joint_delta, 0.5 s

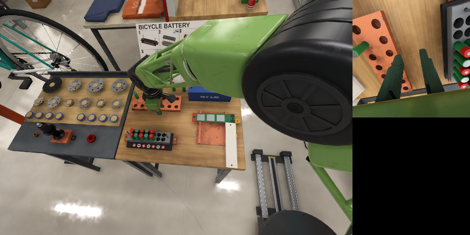R joints -4 47 82 0 51 -36, 976 66 86, 0 0 -100, -64 77 0, 30. Torso joints 560. Camera 595 225 727, 41 -25 -88, -69 -71 -12

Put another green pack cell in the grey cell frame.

R555535425498539446500
